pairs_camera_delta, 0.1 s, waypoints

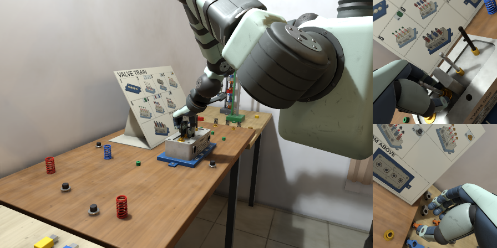R 127 -138 1210, -4 96 27, -78 -20 59, 30, tips 13 18 105, 18 61 105, 3 61 105, -10 61 102. L -2 33 881, 3 93 36, 80 19 -57, 4, tips 13 -27 104, 13 -51 104, 6 -37 57, -8 -35 51. Base. Camera 350, 3 -96 -27

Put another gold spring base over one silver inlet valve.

R: position x=-1 y=+0 z=+0 rotation rx=+0.2 ry=-0.4 rz=-0.2 grip=+16 thumb thumb_x=-1 thumb_y=-22 thumb_z=+0 index index_x=-4 index_y=+24 index_z=+0 middle middle_x=+1 middle_y=-25 middle_z=-27 ring ring_x=+1 ring_y=-23 ring_z=-19 | L: position x=+0 y=+1 z=+0 rotation rx=-0.1 ry=+0.1 rz=-0.5 grip=-4 thumb thumb_x=+0 thumb_y=-4 thumb_z=-1 index index_x=+1 index_y=+3 index_z=-1 middle middle_x=+0 middle_y=+0 middle_z=-1 ring ring_x=+0 ring_y=+0 ring_z=+0 | base forward=+0 left=+0 turn_left=+0.0
